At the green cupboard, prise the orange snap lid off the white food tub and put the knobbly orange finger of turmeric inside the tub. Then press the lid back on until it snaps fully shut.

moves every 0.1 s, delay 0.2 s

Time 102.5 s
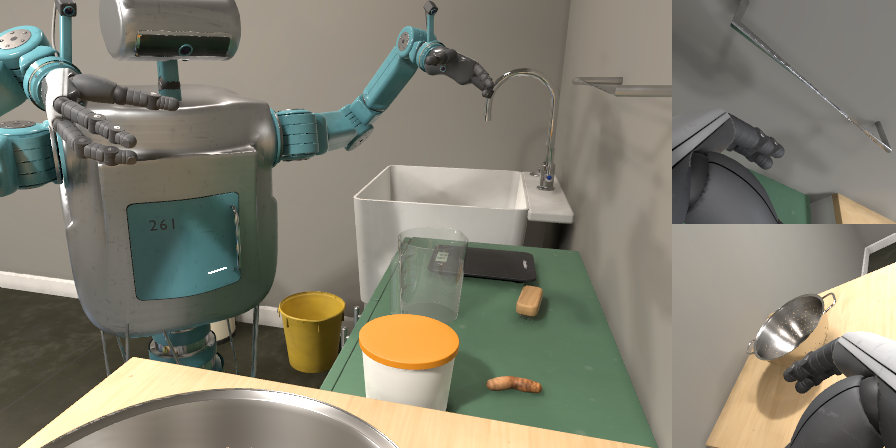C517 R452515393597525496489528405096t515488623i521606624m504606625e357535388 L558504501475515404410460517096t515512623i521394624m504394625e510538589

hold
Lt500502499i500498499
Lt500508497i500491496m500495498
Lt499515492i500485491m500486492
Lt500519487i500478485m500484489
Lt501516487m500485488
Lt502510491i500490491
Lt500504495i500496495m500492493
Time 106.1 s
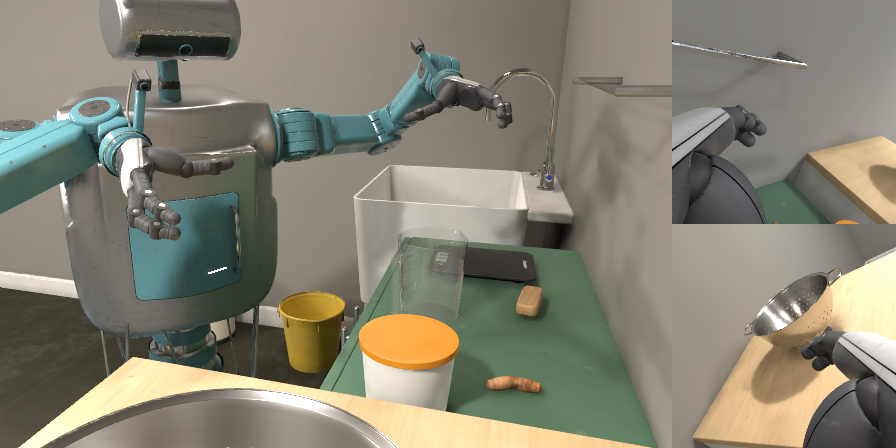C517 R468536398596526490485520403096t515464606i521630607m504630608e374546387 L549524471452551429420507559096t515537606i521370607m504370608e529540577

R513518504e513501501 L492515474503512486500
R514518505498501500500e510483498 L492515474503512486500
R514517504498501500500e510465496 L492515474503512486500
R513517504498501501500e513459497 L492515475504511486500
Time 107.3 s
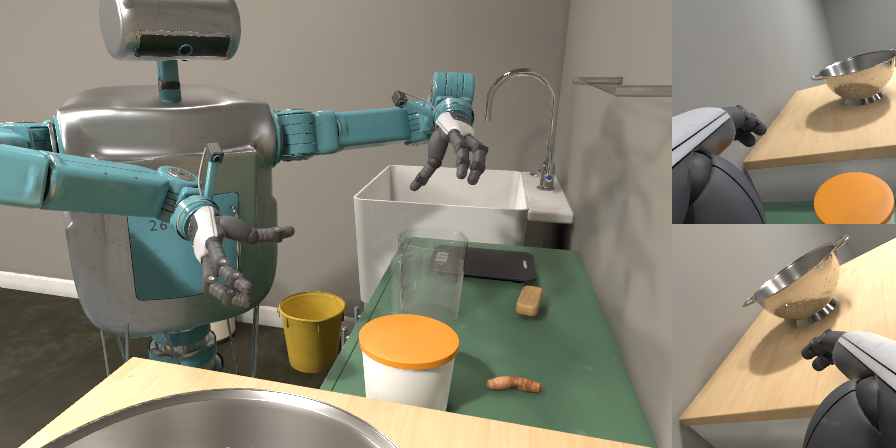C517 R485559403594528483479511403096t515464606i521630607m504630608e397524390 L538545439467587464476529592096t515537606i521370607m504370608e550532548

R513518504499501501500e523499511 L490516475503512486500
R513518503498501501500e522502511 L490516474503512486500
R513518503498501501500e521503511 L490516474503512486500
R513519502498501501500e521505511 L490516475504512486500
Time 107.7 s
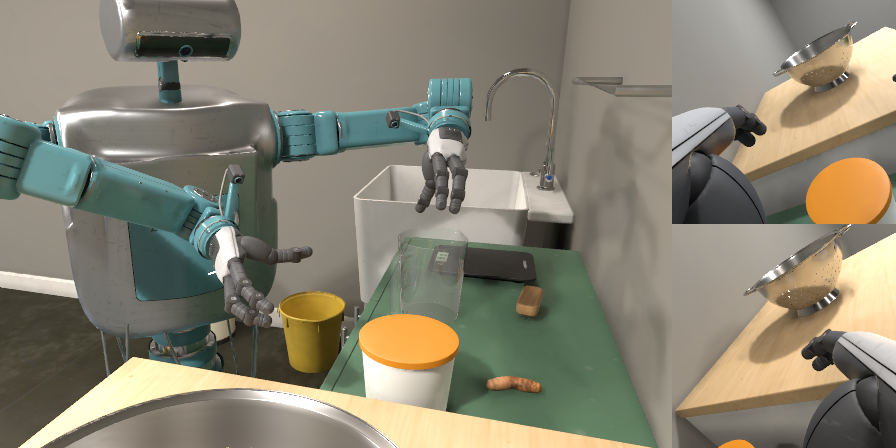C517 R491567404594528481478508403096t515464606i521630607m504630608e407522395 L535552428481594473498527596096t515537606i521370607m504370608e554530534

R513519501498501501500e520506511 L491516475504511486500
R513518500498501501500e518508510 L491516474503511485500e498495466
R512518500e516509511 L490516475503512485500
R512519501499501501500e516510511 L489516475503512486500
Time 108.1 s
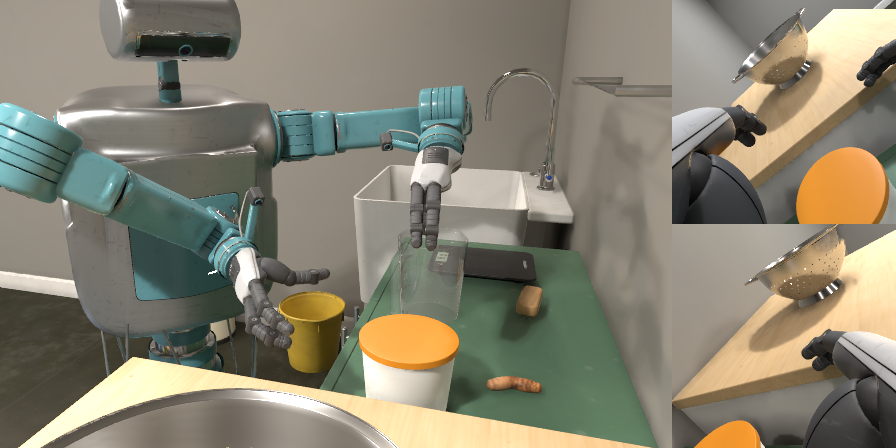C517 R497575405593529479476505403096t515464606i521630607m504630608e416524399 L531559417497598481521520596096t515537606i521370607m504370608e556529519

R513519501498502501500e516511511 L490517475503512486500
R512517500e515511511 L491516477503511487500
R510514500498501500500e511509509 L492513480503510489500
R507511500e508508507 L493510485502508491500
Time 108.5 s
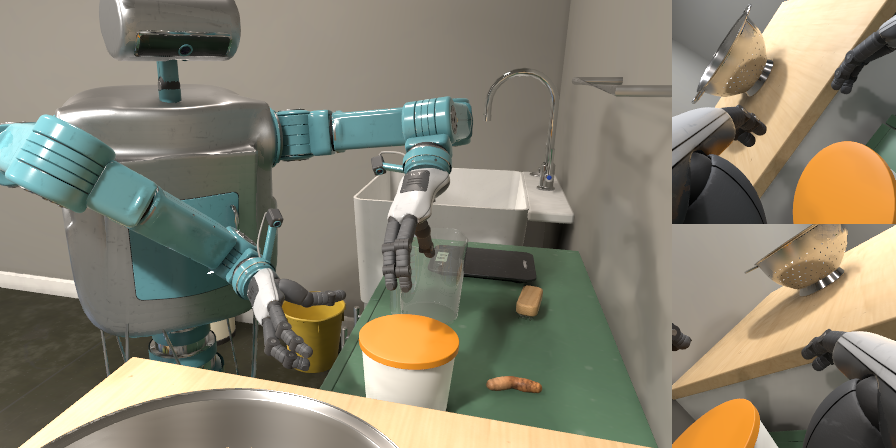C517 R502583405593529476475502403096t515464606i521630607m504630608e423529404 L528566407515598484541509591096t515537606i521370607m504370608e554527504

R505508500 L496507489501505493500
R503505500500500501500 L498504494
L499501498500501499500
hold
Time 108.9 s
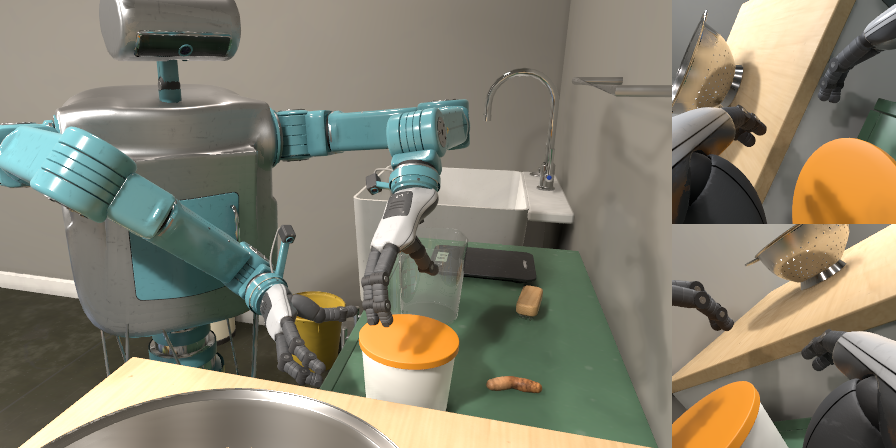C517 R506588405592529475474500404096t515464606i521630607m504630608e427532407 L526571400526595485552499586096t515537606i521370607m504370608e551527494

hold
L500500500t500499501m500500501
R503503500 L500504501t500498501i500501501
R507508499 L500508501t500495503i500504502m500502501
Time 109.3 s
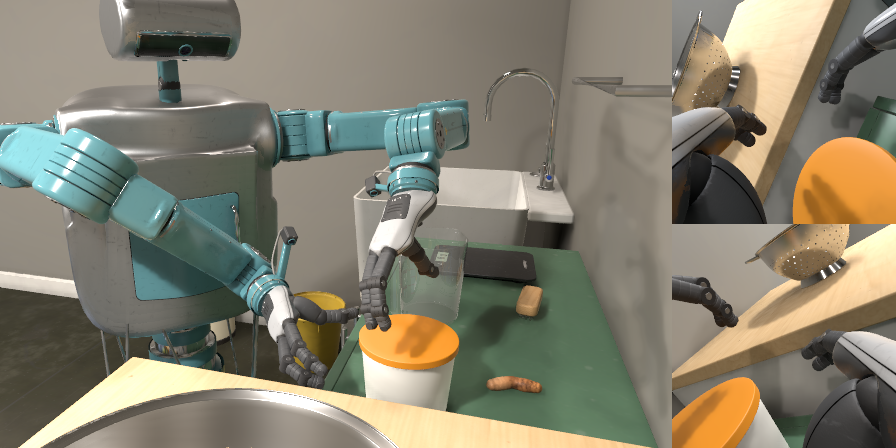C517 R506588405592530475474500404096t515464606i521630607m504630608e427532407 L525571399527595485552498585096t515537606i521370607m504370608e551527493

R512514499e509510509 L501515502t500499501i500501501
R516517498t500503503i500497503m500497503e512513513 L500520503t500497503i500502502m500503501
R519517498500501500500t500505505i500495505m500492507e511515513 L500521504t500501499i500498499m501500500
R520513496i500494505m500495505e510515512 L500520503t500496503i500503502m500502502
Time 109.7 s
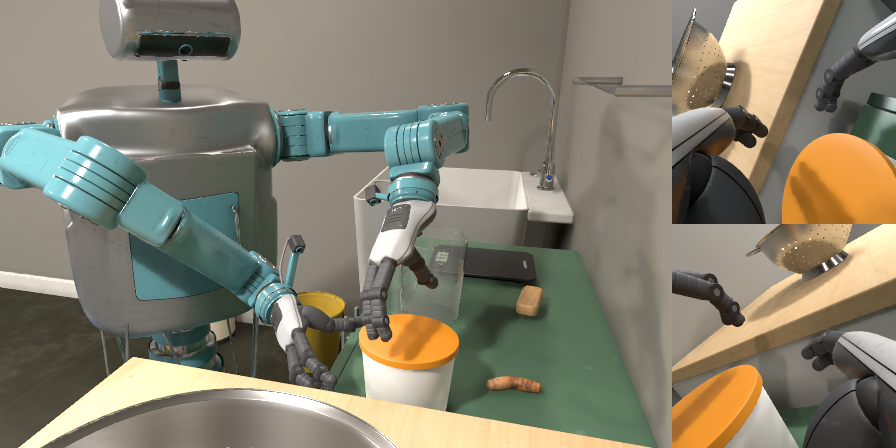C517 R510592404592529475474500404096t515464606i521630607m504630608e429535409 L525576400527595485552498585096t515534608i521372608m504371609e551528494

R520509495t500504503i500493505m500495504 L500517501t500501500i500501501m500500502
R519505495t500506504i500493505m500495504 L500513500t500499501i500502501m499500500
R517502496t500509506m500494504 L500509500t500502499i500499500m500500501
R513501496i500495504m500495504 L500506500t500501499m500501500
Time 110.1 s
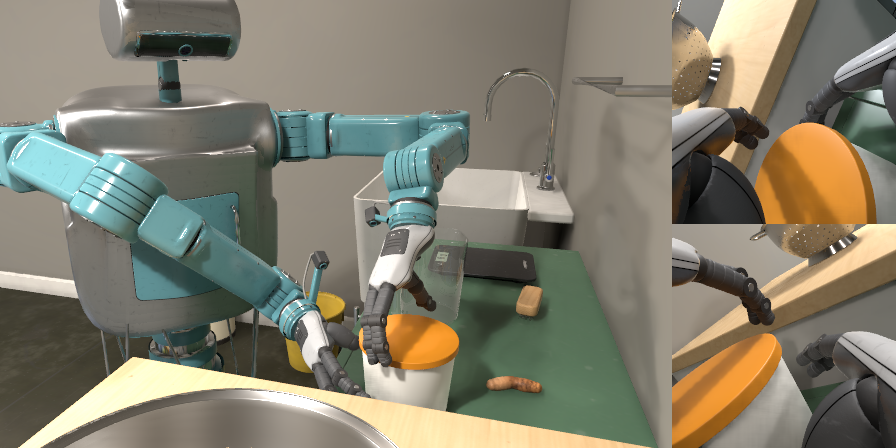C517 R518597403592529474473500404096t515469612i521622613m504623615e433541414 L525584401527595485552499585096t515532610i521374610m504372611e552532495

R509501498t501500500m500497502
R505500499t500499499m500498501 L500501500
R503499499t501500500 Lm500499500
Rt500502501i500499500
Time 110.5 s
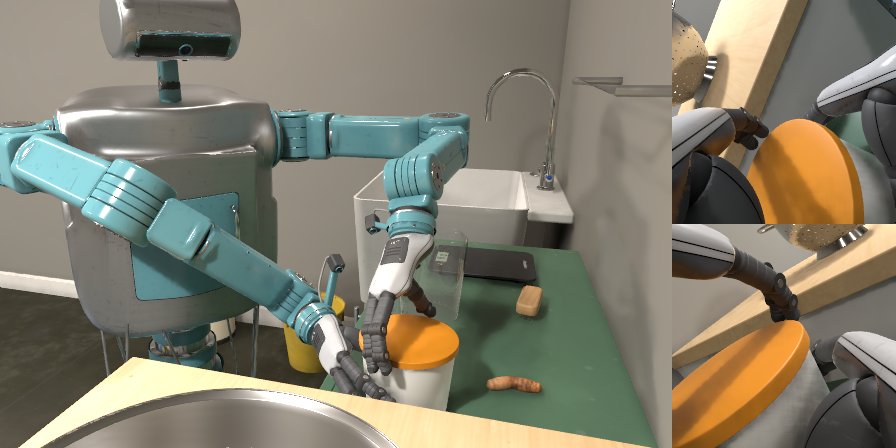C517 R523598401592529474473500404096t515476616i521617618m504617619e435543417 L525586401527595485552499585096t515533609i521373610m504373611e552533494

R500500500t500503501i500496501m500498501
Rt500499500i501500500m500500501 Lt500498503i500504503m500503503
Rt501500501i500501500 Lt500491507i500510508m500509507
Rm500501500 Lt500488508i500513509m500513509
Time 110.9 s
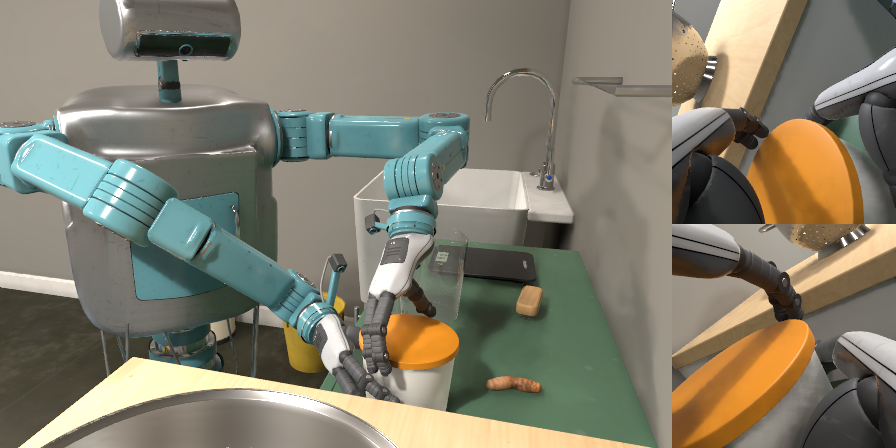C517 R524598401592529474473500404096t515478617i521614619m504616620e435543417 L525586401527595485552499585096t515533609i521373610m504372611e552533494

Rt499501501 Lt500490506i500513509m500513509
Rt499500500 Lt500502499i500506504m500513507
Lt500502498i500506502m500501499
L501502501500499500500t500499500m500498497
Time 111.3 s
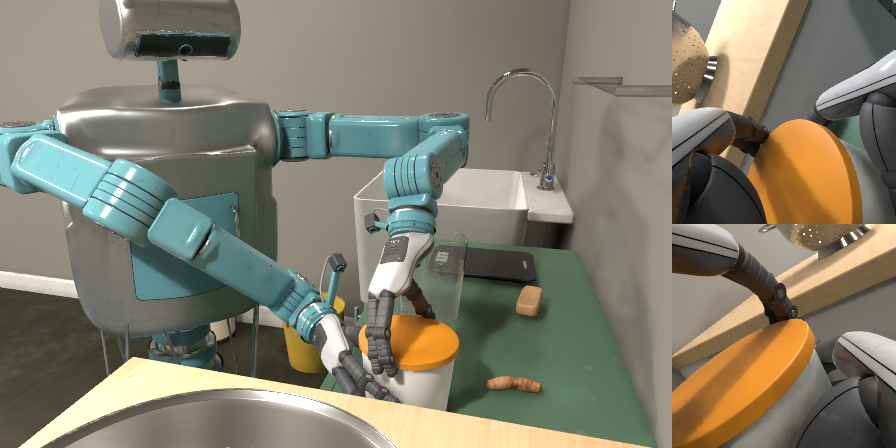C517 R524598401592529474473500404096t516478618i521616618m504617620e435543418 L525585401527595485552499585096t515526615i521382618m504385621e552533494

Rt500506503i500494504m500493504 Lt500494503i500506502m500500499
Rt500511505i500488506m500487505 Lt500493504i500504502m500503502
Rt500511505i500486506m500487504 Lt500494503i500505503
Ri500498501m500488502 Li500507504m500504502
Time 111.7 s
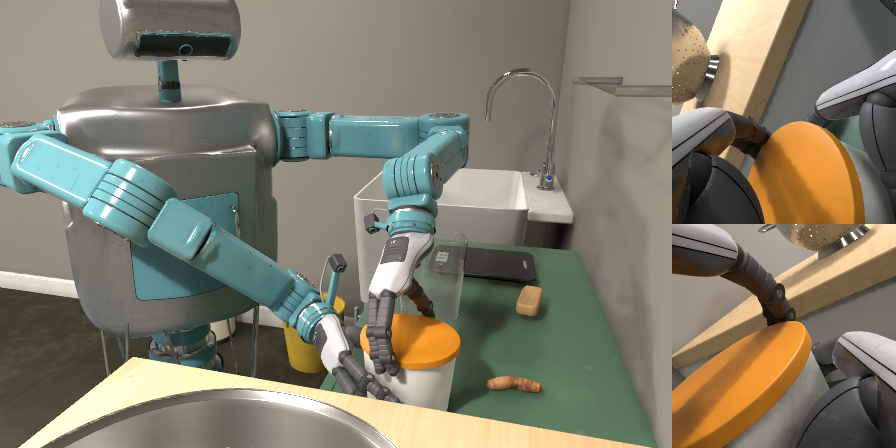C517 R524598401592529474473500404096t515480619i521613621m504613622e435543417 L525586401527595485552499586096t515525615i521385619m504386620e552533495

Rt500500499i500499501m500498501 Lt500496502i500509504
Rt501513503i500490503m500494501 Lt500495501i500510504m501506501
Rt501527505i499478506m500489502
Rt501538504i499471505m500485501 Lt499493502i500511504
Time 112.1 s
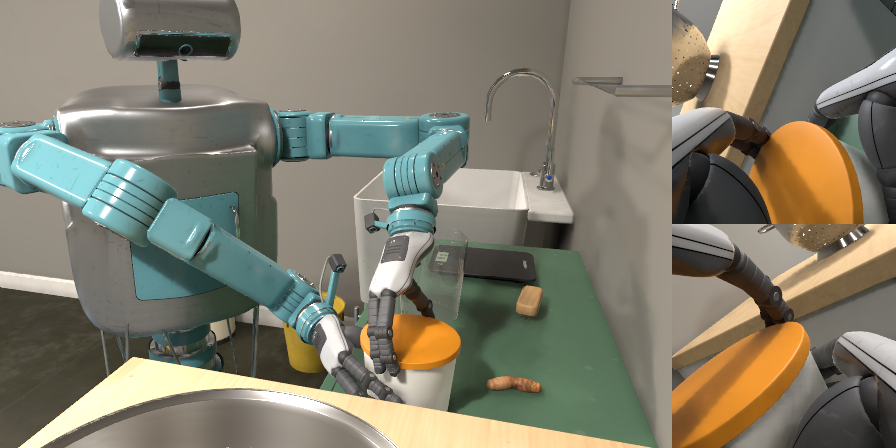C517 R524598401592529474473500404096t515484621i521612622m504605625e435543417 L526585401527595485552499586096t515524617i521384619m504385621e552533495

Ri500475505 Li500512505m500507502
L499502499t498493503i500513505m500508502
hold
Lt499491503i499514505m501508502
Lt500489504m501508502
Lt501488504i499514505m501509502
Rm500484501 Lt501487505
L499501500t501486505i500515506
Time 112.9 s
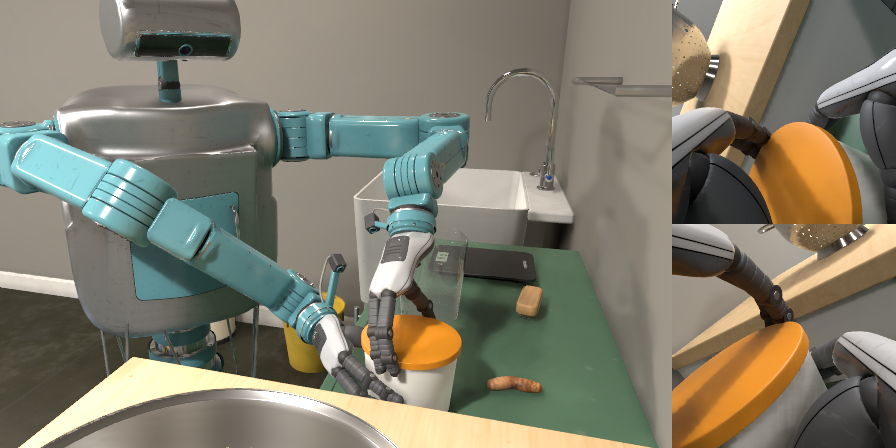C517 R524598401592529474473500404096t515488622i521608623m504605625e435543417 L526585401527595485552499586096t514523617i521385619m504386621e552533495

L499500500499500501500
L499498500498500501500t502483506i499516506m501510502
L500497500498500501500
L499497499498500501500t503481506i499518505m500510502
L499496499498500502500
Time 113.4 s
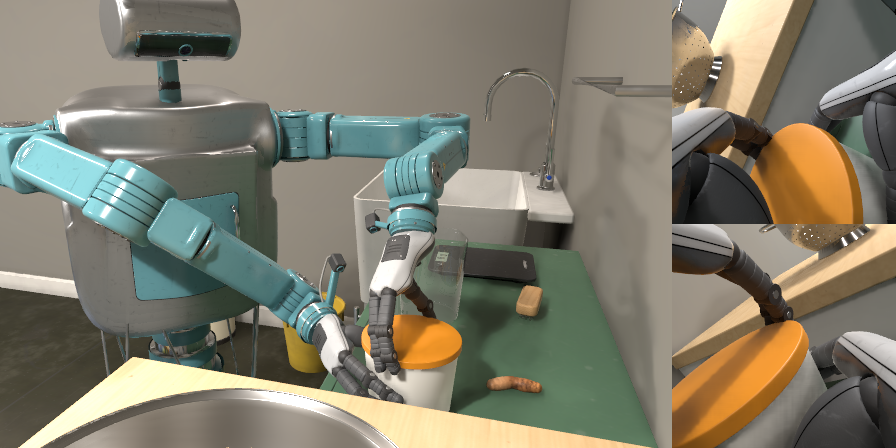C517 R524598402592529474473500404096t515488623i522609622m504606625e435543417 L526585401526595483552501586096t514524617i522385620m504387621e552533495

Rt501533502m499481501 L499495500497500502500t503478507m500511502
L500494500497500502500t503477507i498518505
R500502500501500500500i498472505 L500494500497500502500
L501496500497500501500t500475507i498519506m501511502
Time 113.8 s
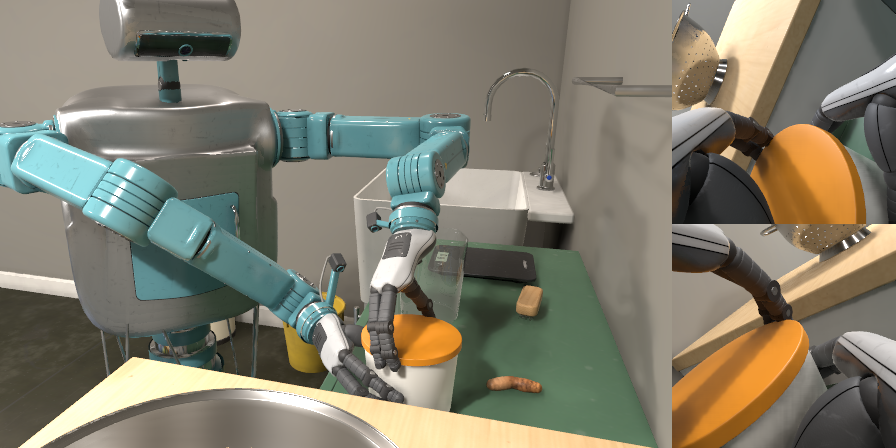C517 R524598401592529474473499404096t515488623i522609622m505606625e435543417 L525584401524595481552504585096t516524617i522387620m504387622e552533496

L500498500t499474508m501512502
Lt498473508i499520506
Lt498472508i499521506
L500500500t499470508m501512502
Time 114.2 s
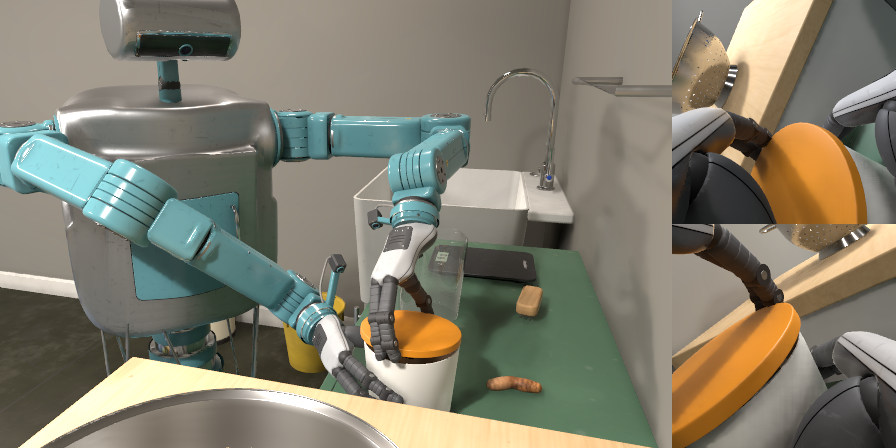C517 R524598401592529474473500404096t516489623i521609622m504606625e435543417 L525582400523595478552507585096t517524617i521387620m503388622e553534498

Lt499469508i499521506
Rt498524502i500477505m500485501 L500499500t499476507i499517505m501510502
Rt498518502i500481505m500487501 L500498500t499481506i498514505m501508502
Rt498513502i500484505m500489501 L499494499t499485505i498511504m501507501
Rt498510501i500485504m500489501 L497490497t498488504i499510504m501506501
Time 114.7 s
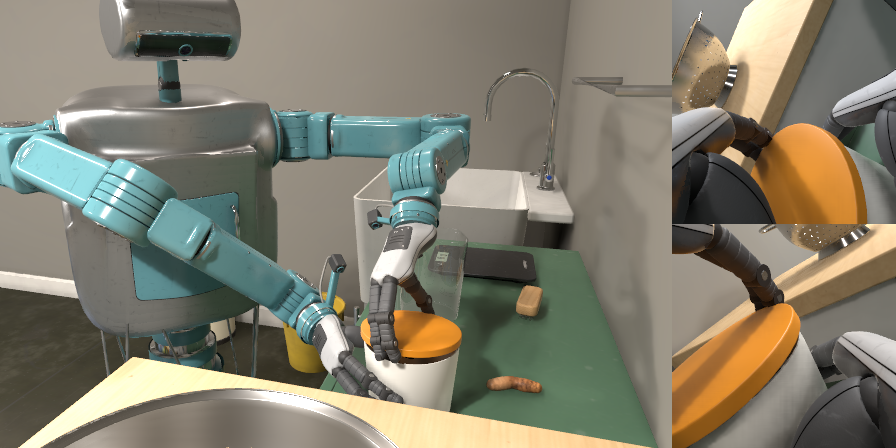C517 R524598401592529474473500404096t516489623i521609622m504607625e435543417 L525582400523595478552507585096t516524617i522387620m503388622e553533498

Rt499505501i500492503m500494501 L493485492t498490503i499509503
Rt501500500i500499500m500500501 L487480486t498491503i499509503m502506501
Rt501499500i500501499m500501499 L480479478501500500500t499493502i499509503e489485473
Ri500501499m500502499 L474481470t499494502
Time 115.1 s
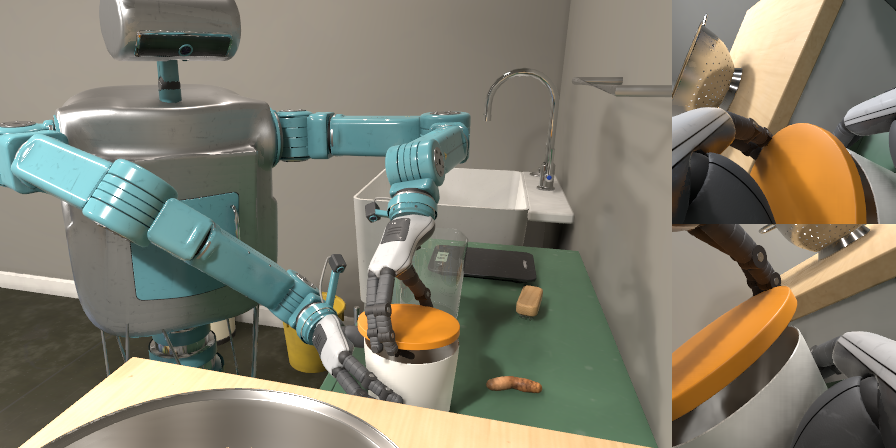C517 R524598401592529474473500404096t515488623i521610622m504607625e435543417 L524578399523595478552507585096t515523617i522385619m504386622e552532496

Rt500499500i500502499m500502498 L469485465i499508503
Ri500503498m500503498 L466490462501500499500t498495501
Rt499492496i500509494m500508495 L465496460
Rt499487492i500514490m500513491 L464499459t498496501
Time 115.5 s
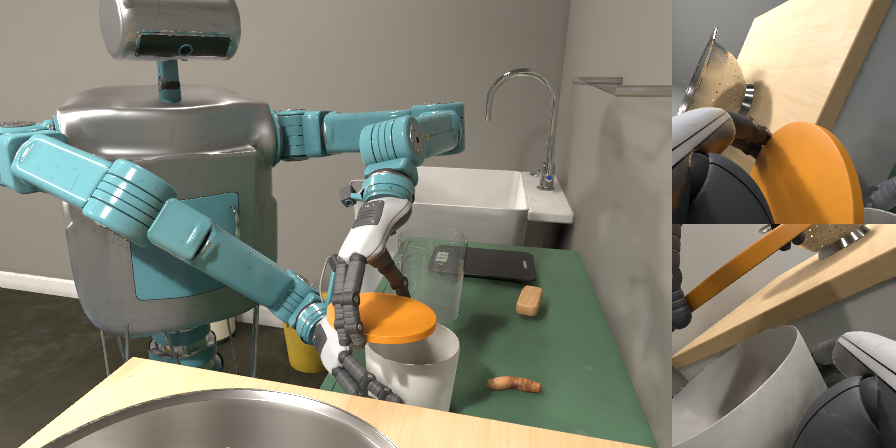C517 R524598401592529474473500404096t516485622i521612621m504609624e435543417 L513570387523595479552506585096t516523617i522384619m505386621e546527482

Rt500485490i500515489m500514490 L464503460500500500500m500507502e462500459
Rt500490493i500508494m500508494 L465506461500500499500t498497501e458500461
R497500501i500501499m500503499 L468511464500500499500e459504468
R492499502t499499499i500497502 L473515470
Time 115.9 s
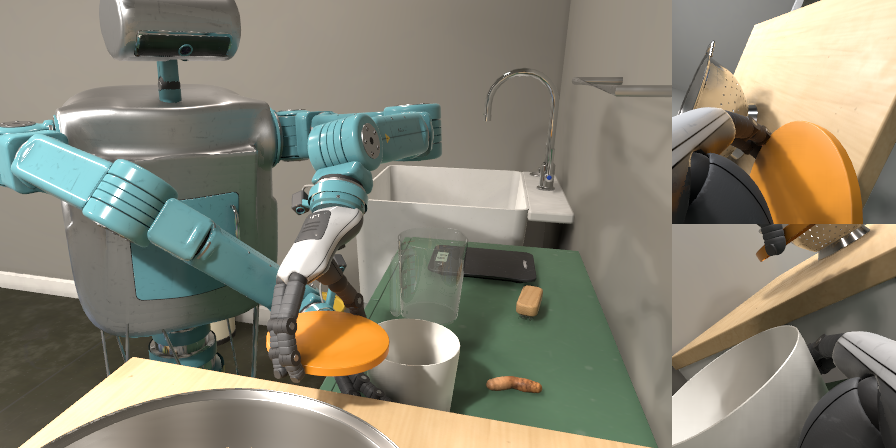C517 R524598401592529474473500404096t516473615i521625611m504622615e435543417 L498570370524595481552504585096t516522617i522384618m504385621e531526464

R485497504i500496503 L481517478500500500500
R476493507m500499500 L488517486
R471489508 L494515492
R470486508 L498513497
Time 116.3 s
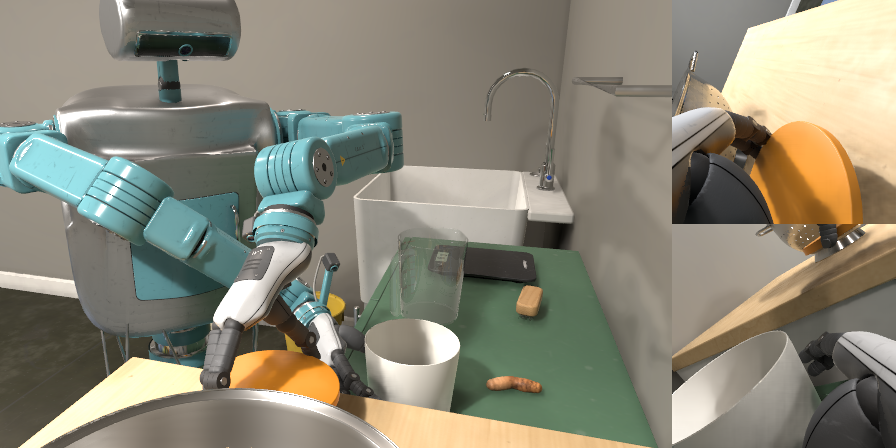C517 R520597402592529474473500404096t515469612i521625611m504625614e434542416 L487575357524595482552503585096t515523617i522384618m504385621e515529452

R475487507 L500510499
R482490505 L500506500
R490493503 L500503500
hold
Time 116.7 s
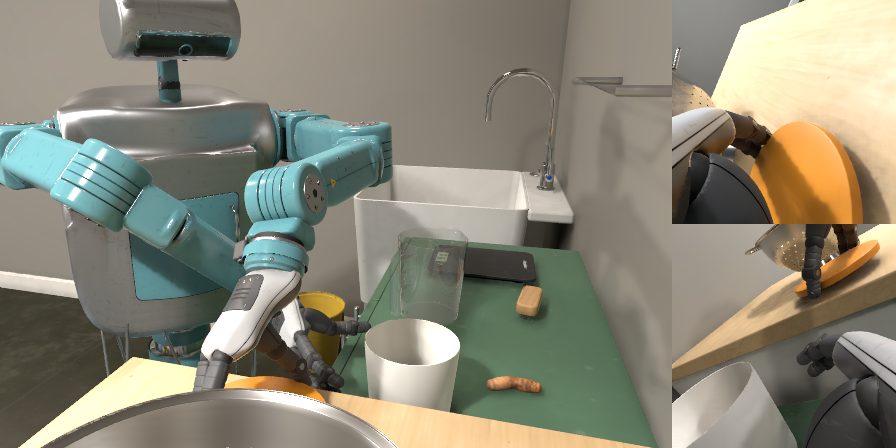C517 R508592406592529474473500404096t515469612i521624612m504624614e429535410 L485580355524595482552503585096t515523617i522384618m504385621e512533451

Lt498499501i499504502m500504501
Lt501500500i500500501m500500501
Lt498500499i500499499m500499499
Lt502501499i500499499m500498499
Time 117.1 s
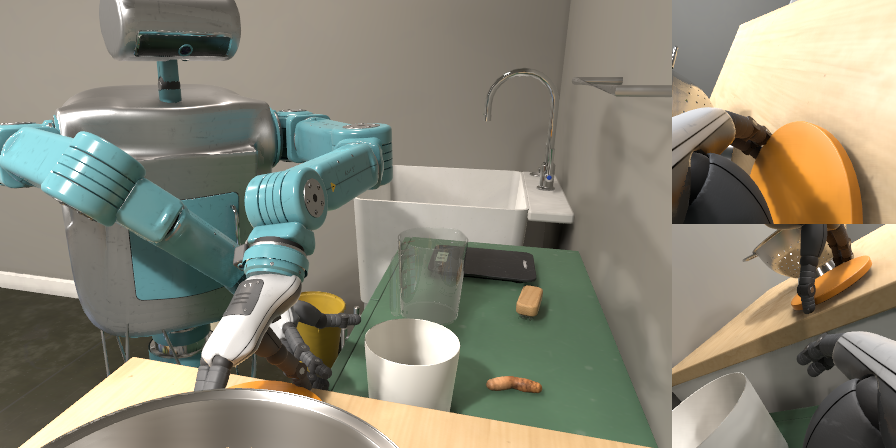C517 R506590406592529474473500404096t515469612i521624612m504624614e428533409 L485581355524595482552503585096t515523617i521384618m504385621e512533451

Lt502503498i500499498m500498498
Lt498503498i500498498m500498498
Lt498507495i500494494m500492493
Lt499504497i500495496m500493494
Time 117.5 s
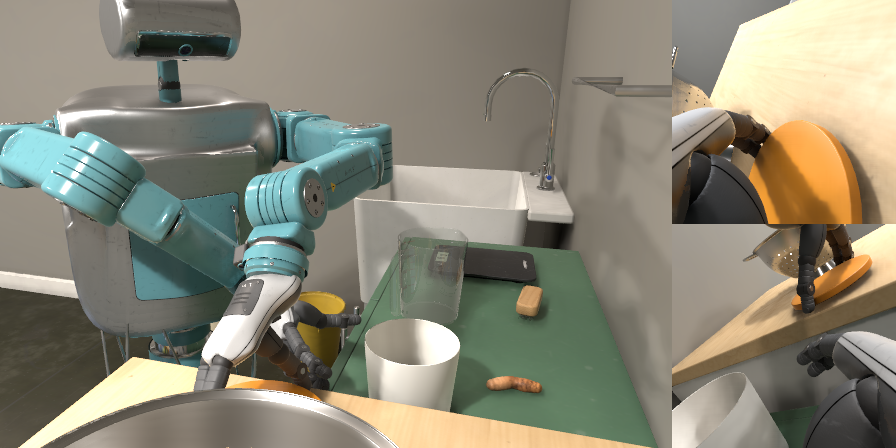C517 R506590406592529474473500404096t515469612i521624612m504624614e428534409 L485581355524595482552503585096t516525616i522382617m504383620e512533451

hold
Lm500499499
L500499500
L500495500
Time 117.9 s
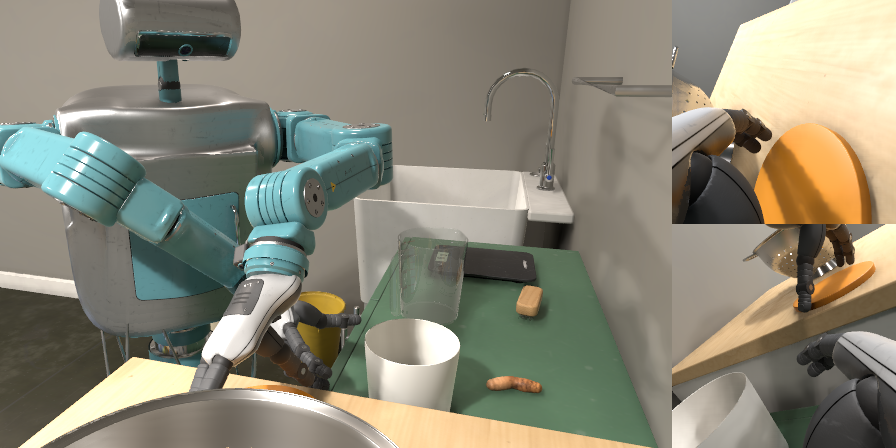C517 R506590406592529474473500404096t515469612i521624612m504624614e428534409 L485581355524595482552503585096t515531612i522376612m504375614e512533451

L500488500
L500480500
L500481500
L500490500
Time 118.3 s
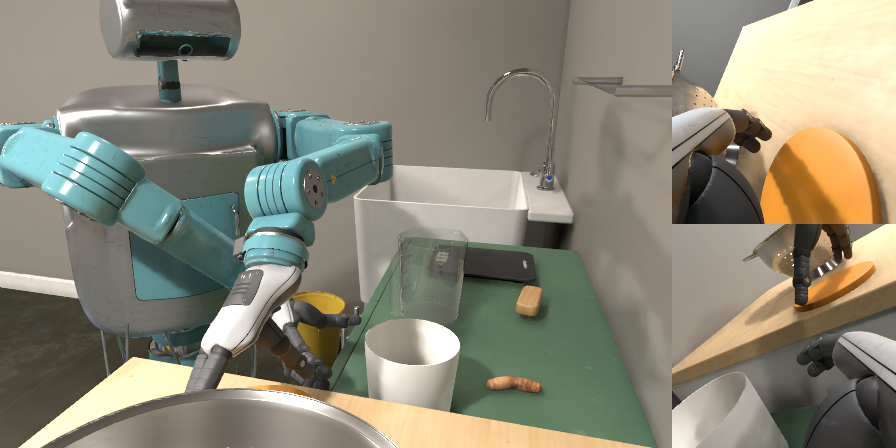C517 R506590406592529474473500404096t515469612i521624612m504624614e428534409 L485578355524595482552503585096t515531612i522376612m504376614e512532451

L500498500
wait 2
Lt500499501i499501501m500502500
Lt500496504i497505505m500515503
Lt502491507i495511509m500556496
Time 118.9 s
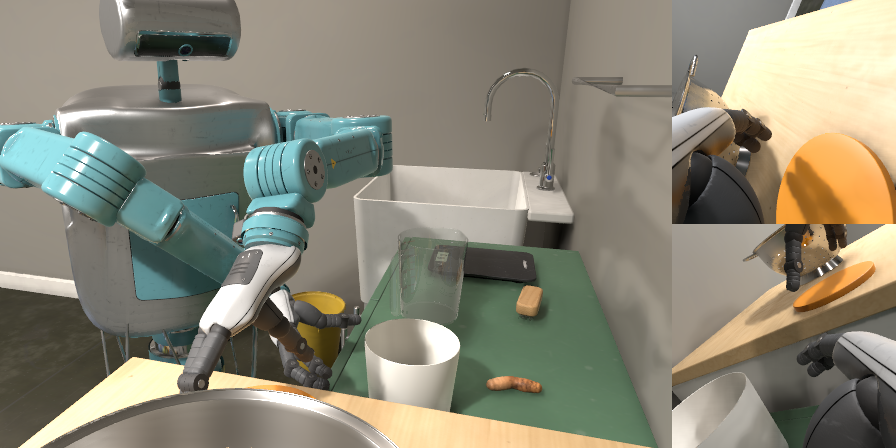C517 R506590406592529474473500404096t515469612i521624612m504624614e428534409 L485574355524595482552503585096t515531612i522376612m504376614e512530451

Lt499485509i495516510m501570476
Lt502486507i497514507m502557462
hold
Lt500496502i499503501m501508485
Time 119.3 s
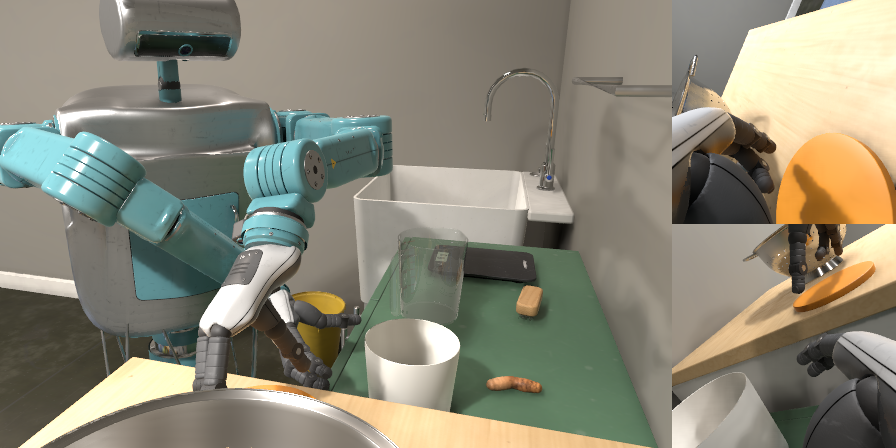C517 R506590406592529474473500404096t515469612i521624612m504624614e428534409 L485574355524595482552503585089t515519620i516389622m505441601e512530451

Lm501502493
Lm501501495
Lm500501496
hold
